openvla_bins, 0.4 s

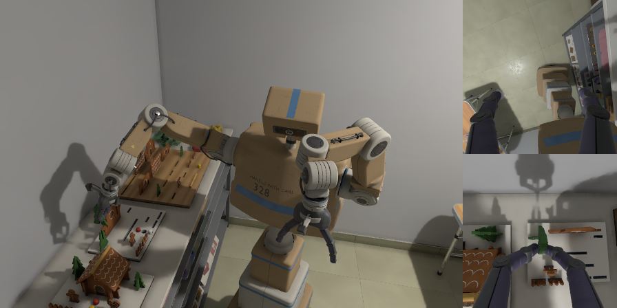R -493 242 1360, -37 73 57, 25 -52 82, 1, tips 0 -8 145, 0 9 146. L 198 250 944, -3 86 51, -88 -26 39, 126, tips 0 75 146, 0 -74 147. Base. Camera 1094, 3 -86 -51

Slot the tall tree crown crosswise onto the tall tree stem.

127 143 132 129 120 123 0 128 128 128 128 128 128 128 128 128 128 128 128 255 128 128 128 128 128 128 128 128 128
